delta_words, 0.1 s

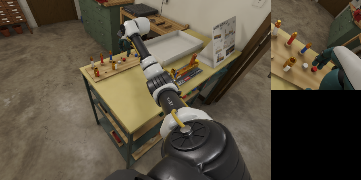R -37 441 722, -3 100 4, -57 -5 82, 51, tips 15 14 124, 23 80 126, 6 80 125, -10 40 66, -21 39 60. Base. Head -50 44. Camera 605, 5 73 68, 100 -6 0

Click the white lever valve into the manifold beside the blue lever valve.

R right 1 up 1 near 1 tipaway 0 close 1t500500500m500500500l500500500 B523502526 E500500
